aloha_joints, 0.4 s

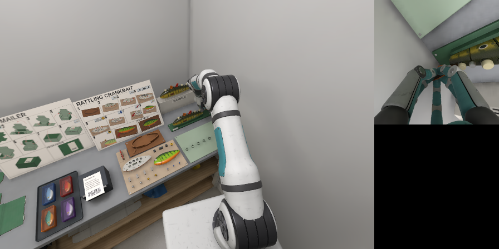R joints 5 55 71 -32 46 -2, 765 -155 75, 17 -40 -90, 95 32 3, 7, tips 0 -9 145, 12 -3 147, 7 11 147, -7 11 147, -12 -4 146. Torso joints 699. Base. Camera 19 167 814, 63 -16 -76, -25 -97 0
[0.084, 0.962, 1.230, -0.556, 0.810, -0.042, 0.04, 0.000, -0.009, 0.145, 0.012, -0.003, 0.147, 0.007, 0.011, 0.147, -0.007, 0.011, 0.147, -0.012, -0.004, 0.146, 0.699, 0.000, 0.000, 0.000]

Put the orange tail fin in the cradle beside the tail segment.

[0.084, 0.971, 1.233, -0.563, 0.801, -0.033, 0.00, 0.000, -0.006, 0.144, 0.008, 0.001, 0.144, 0.005, 0.007, 0.144, -0.005, 0.006, 0.144, -0.010, 0.000, 0.144, 0.699, 0.000, 0.000, 0.000]
